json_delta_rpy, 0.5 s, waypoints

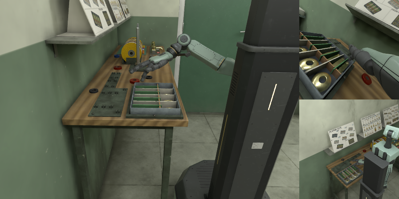R 130 444 44, -18 22 -96, -30 92 26, 12, tips 69 124 88, 34 126 148, 6 184 122, -23 174 117. Base. Camera -880 478 407, 90 -1 -43, 0 -100 2

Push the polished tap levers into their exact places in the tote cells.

{"arm": {"position": {"x": -0.6, "y": -0.2, "z": -28.6}, "rotation": {"roll": -0.2, "pitch": -0.4, "yaw": 0.1}, "thumb": {"thumb_x": 0.1, "thumb_y": -0.3, "thumb_z": -0.1}, "index": {"index_x": -0.6, "index_y": -0.5, "index_z": 0.2}, "ring": {"ring_x": 0.5, "ring_y": -0.6, "ring_z": -0.3}}}
